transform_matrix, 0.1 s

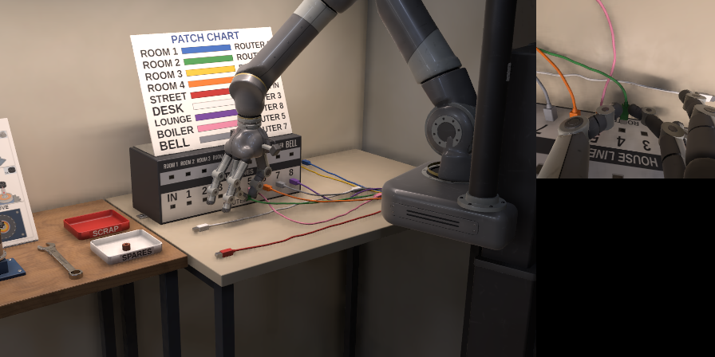R 563 112 59, 7 -4 -100, 15 99 -3, 8, tips 0 -17 175, 30 95 176, 0 14 177, -30 95 176. Base. Camera -509 1372 604, 60 -75 -29, -78 -62 0
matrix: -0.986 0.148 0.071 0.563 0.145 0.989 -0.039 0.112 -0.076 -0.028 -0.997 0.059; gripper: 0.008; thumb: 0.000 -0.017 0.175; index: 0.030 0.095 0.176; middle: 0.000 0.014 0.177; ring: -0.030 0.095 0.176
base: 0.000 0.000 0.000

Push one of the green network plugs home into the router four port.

matrix: -0.986 0.149 0.072 0.572 0.146 0.989 -0.038 0.110 -0.077 -0.027 -0.997 0.058; gripper: 0.000; thumb: 0.000 0.006 0.163; middle: 0.000 -0.021 0.158; ring: -0.030 0.096 0.176
